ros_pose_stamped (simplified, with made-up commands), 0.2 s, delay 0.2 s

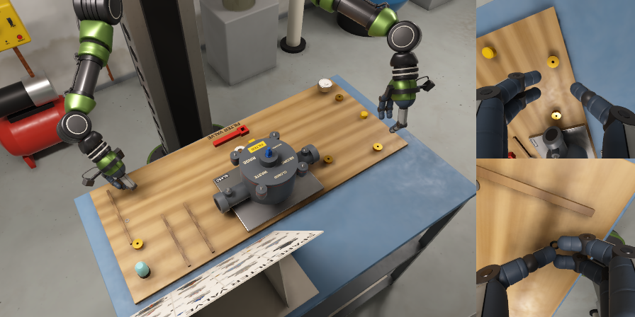R 369 -359 26, 4 7 -100, -91 -41 -7, 0, tips 0 -8 129, 12 11 131, -12 4 130. L 664 358 146, 0 0 -100, 91 -41 0, 36, tips 0 27 146, 12 -26 146, -12 -25 146. Base. Camera 1060 -338 903, -54 28 -79, 52 86 -5
right_pose: {position: {x: 0.3692, y: -0.3590, z: 0.0263}, orientation: {x: -0.839, y: 0.543, z: 0.001, w: 0.040}}
right_gripper: {position: 0.0000}
right_thumb: {thumb_x: 0.0000, thumb_y: -0.0083, thumb_z: 0.1291}
right_index: {index_x: 0.0115, index_y: 0.0107, index_z: 0.1309}
right_middle: {middle_x: -0.0115, middle_y: 0.0038, middle_z: 0.1298}
left_pose: {position: {x: 0.6639, y: 0.3584, z: 0.1464}, orientation: {x: -0.840, y: -0.543, z: -0.002, w: 0.001}}
left_gripper: {position: 0.0357}
left_thumb: {thumb_x: 0.0000, thumb_y: 0.0271, thumb_z: 0.1457}
left_index: {index_x: 0.0115, index_y: -0.0258, index_z: 0.1465}
left_middle: {middle_x: -0.0115, middle_y: -0.0255, middle_z: 0.1464}
base: {forward: 0.0000, left: 0.0000, turn_left: 0.000}

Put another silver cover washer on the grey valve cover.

right_pose: {position: {x: 0.4334, y: -0.2866, z: 0.0664}, orientation: {x: -0.841, y: 0.539, z: 0.001, w: 0.040}}
right_thumb: {thumb_x: 0.0000, thumb_y: -0.0075, thumb_z: 0.1284}
right_index: {index_x: 0.0115, index_y: 0.0083, index_z: 0.1300}
right_middle: {middle_x: -0.0115, middle_y: 0.0037, middle_z: 0.1298}
left_pose: {position: {x: 0.6636, y: 0.3590, z: 0.1463}, orientation: {x: -0.840, y: -0.543, z: -0.002, w: 0.000}}
left_gripper: {position: 0.0361}
left_thumb: {thumb_x: 0.0000, thumb_y: 0.0270, thumb_z: 0.1453}
left_index: {index_x: 0.0115, index_y: -0.0255, index_z: 0.1462}
left_middle: {middle_x: -0.0115, middle_y: -0.0258, middle_z: 0.1465}
base: {forward: 0.0001, left: 0.0001, turn_left: 0.000}
